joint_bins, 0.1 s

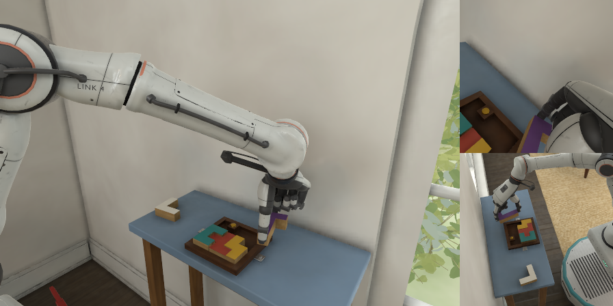R joints 43 21 95 28 60 -88, 601 -298 81, 0 11 -99, 99 13 1, 74, tips 21 0 177, 21 129 178, 9 62 95, -14 59 85, -30 57 77. Torso joints 372. Camera -11 -526 485, 83 47 -32, 49 -87 -1

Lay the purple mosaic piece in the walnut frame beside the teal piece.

127 131 124 125 139 114 110 128 128 128 128 128 128 128 128 128 128 128 128 128 128 128 128
